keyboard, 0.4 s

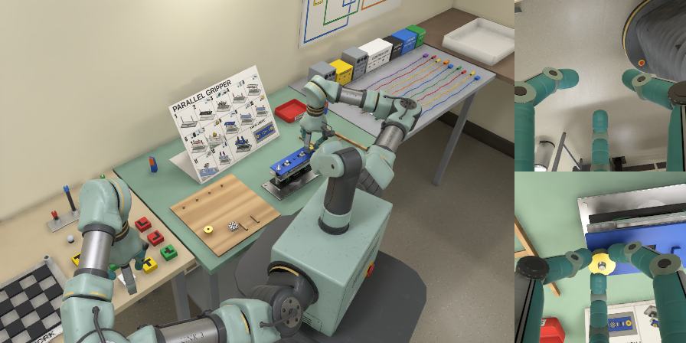R 217 1011 1246, -1 100 0, -100 -1 -8, 19, tips 0 -17 146, 19 6 146, -14 6 145. L -262 831 563, 0 100 0, 55 0 84, 50, tips 0 33 147, 29 -16 147, -29 -17 146. Base. Camera 1130, 2 67 74, 100 -3 0

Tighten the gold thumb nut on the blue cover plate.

R> s1 e13 x15 index -2 1 -1 middle -1 2 1
